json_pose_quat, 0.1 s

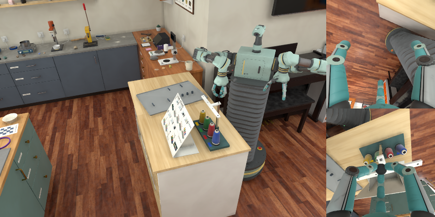R 531 -149 351, 0 0 -100, 99 -14 0, 21, tips 0 -17 146, 16 10 146, -16 10 146. L 404 207 377, 0 0 -100, 0 -100 0, 142, tips 0 82 147, 71 -41 147, -71 -41 147. Base. Camera 1945 140 1232, -73 -38 -57, -43 90 -5
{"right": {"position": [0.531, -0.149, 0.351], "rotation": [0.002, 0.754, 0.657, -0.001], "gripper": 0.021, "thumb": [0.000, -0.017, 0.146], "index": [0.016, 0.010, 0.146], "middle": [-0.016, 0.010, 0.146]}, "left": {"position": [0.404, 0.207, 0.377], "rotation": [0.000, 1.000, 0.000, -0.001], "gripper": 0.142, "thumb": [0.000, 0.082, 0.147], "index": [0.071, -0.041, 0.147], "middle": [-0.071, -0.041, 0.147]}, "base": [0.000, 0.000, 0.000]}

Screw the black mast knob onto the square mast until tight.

{"right": {"position": [0.531, -0.149, 0.334], "rotation": [0.001, 0.750, 0.661, 0.000], "gripper": 0.006, "thumb": [0.000, -0.002, 0.139], "index": [-0.002, -0.001, 0.134], "middle": [0.003, 0.000, 0.135]}}
